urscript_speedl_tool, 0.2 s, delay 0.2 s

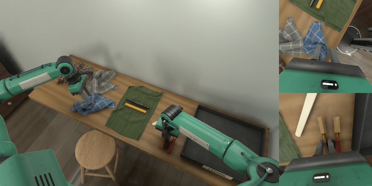R 137 904 401, 1 100 0, 90 0 -43, 17. L -263 806 572, 32 94 -15, -13 -11 -99, 31. Base. Camera 927, 0 80 60, 100 0 0

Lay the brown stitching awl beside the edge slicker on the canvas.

speedl(in_tool([0.022, -0.038, -0.056, 0.00, 0.00, 0.42]), a=5) # right
rq_move(227) # right
speedl(in_tool([0.000, 0.000, 0.000, 0.00, 0.00, 0.00]), a=5) # left
rq_move(183) # left
set_base([0.000, 0.000, 0.00])
